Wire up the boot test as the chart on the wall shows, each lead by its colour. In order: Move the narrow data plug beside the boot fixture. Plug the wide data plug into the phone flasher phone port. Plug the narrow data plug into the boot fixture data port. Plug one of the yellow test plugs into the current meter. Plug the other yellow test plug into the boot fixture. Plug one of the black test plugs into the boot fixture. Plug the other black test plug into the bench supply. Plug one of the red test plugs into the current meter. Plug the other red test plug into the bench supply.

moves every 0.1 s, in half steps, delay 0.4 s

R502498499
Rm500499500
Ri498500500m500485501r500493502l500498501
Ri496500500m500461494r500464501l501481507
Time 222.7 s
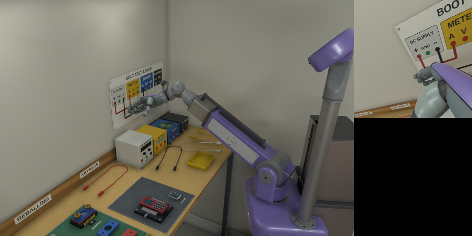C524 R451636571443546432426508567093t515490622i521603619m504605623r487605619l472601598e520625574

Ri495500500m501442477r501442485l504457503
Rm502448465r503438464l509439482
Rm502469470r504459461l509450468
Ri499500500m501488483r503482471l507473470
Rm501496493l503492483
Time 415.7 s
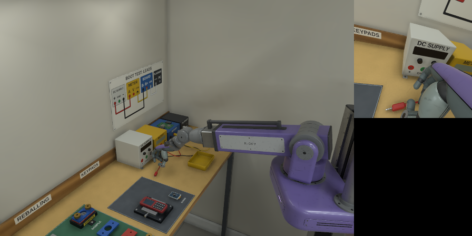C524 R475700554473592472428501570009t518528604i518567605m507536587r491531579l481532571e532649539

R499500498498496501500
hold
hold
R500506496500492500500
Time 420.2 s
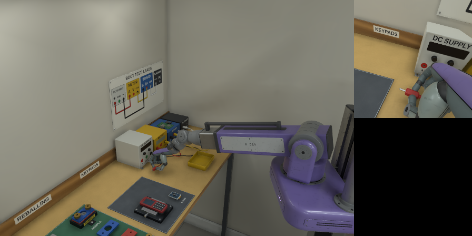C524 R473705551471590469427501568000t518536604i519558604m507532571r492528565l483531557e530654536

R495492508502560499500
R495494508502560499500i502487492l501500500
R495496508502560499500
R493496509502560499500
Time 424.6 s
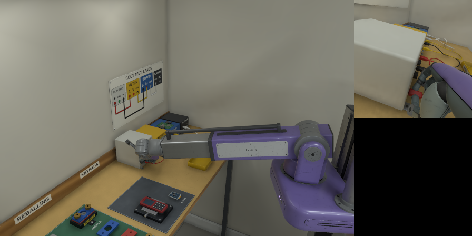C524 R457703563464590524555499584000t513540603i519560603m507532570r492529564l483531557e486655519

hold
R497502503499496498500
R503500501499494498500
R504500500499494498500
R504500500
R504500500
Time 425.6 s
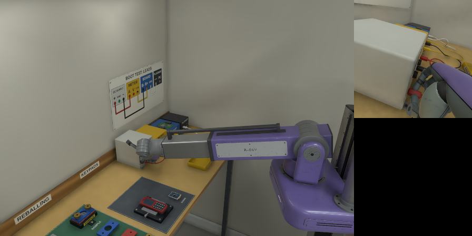C524 R458703563464591523552499585000t515539603i519559603m507532570r492529564l483531557e488654519

Rt502509495i502491495r500500499
Rt500499500i500501500r500501500l499500500
Rr499500500l499500500
Rt500499500i499501500r499500500l501500500
Ri499501500r500499500l501500500
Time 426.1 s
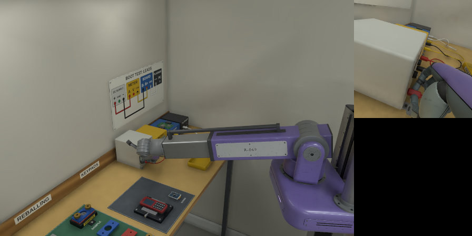C524 R458703563464591523551499586000t515539603i520559603m507532570r492529564l483531557e488654519

Rt500497501i499503500
Rt501492501i499506501m500501505r500500503l500500502
Rt501491501i499506501m500502510r500501506l500501506
Rt502494500i499502501m500502511l500501510
R504498499t502499499m499503510l500500506
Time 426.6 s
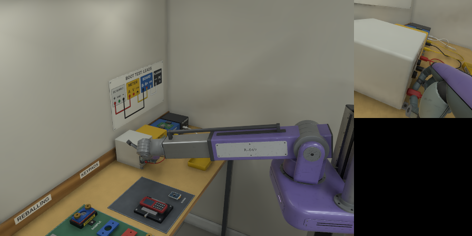C524 R458703563464591523551499586000t515537604i519562604m507532570r492529565l482531556e488654519

R518490491498502501500m499501503r499501503l500500503
R538480481t501498499i500502500m500501503r499501503l500500505
R561460468498504501500t500494500i499506500m500501503
R576444458498504501500t499491501i499509500r500501503
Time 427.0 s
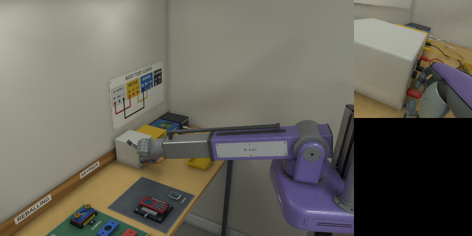C524 R458703563464591523551499586007t516528605i518567605m507534580r492530570l482531563e489654519

R580426457498504501500t499492502i499509500m500501503r500501503l501501502
R574412463500504500500l501501502
R565406469r500500502
R554408473l500501502
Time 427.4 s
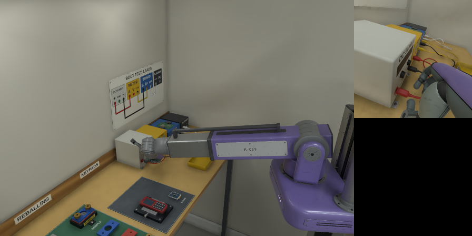C524 R467698558464591522553500585012t517525604i517570605m507536585r491531575l482531568e499647514

R542428480
R529450487501502497500
R515476494
hold
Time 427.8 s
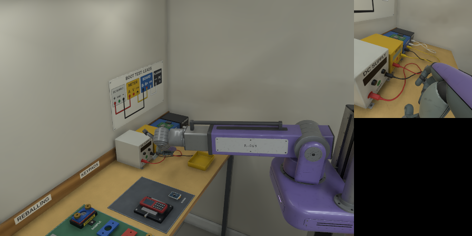C524 R482680550464591523555501584023t517519606i517577605m507536587r492532578l482532570e513632507

hold
hold
R503498501
hold
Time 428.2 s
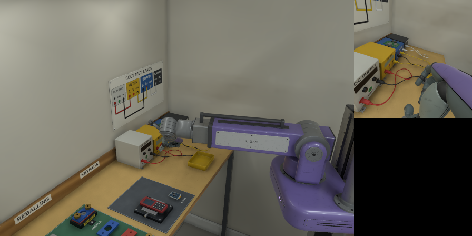C524 R487671547465591523555500583023t517519606i517577605m507536587r492531578l482532571e516627505

R503498501
hold
hold
hold
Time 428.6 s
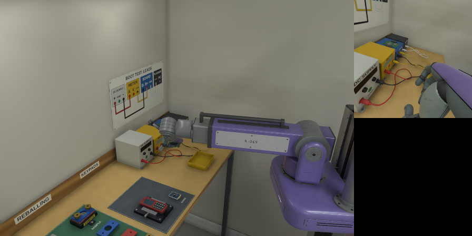C524 R487671547465591524556500583023t517519606i517577605m507536587r492531578l482532571e516627505

hold
hold
hold
hold
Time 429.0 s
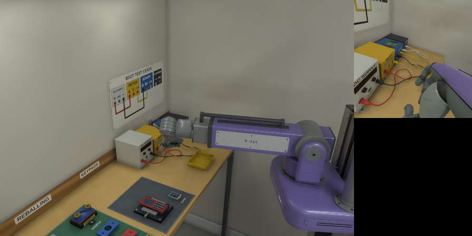C524 R487671547465591524556500583023t517519606i517577605m507536587r492531578l482532571e516627505

done
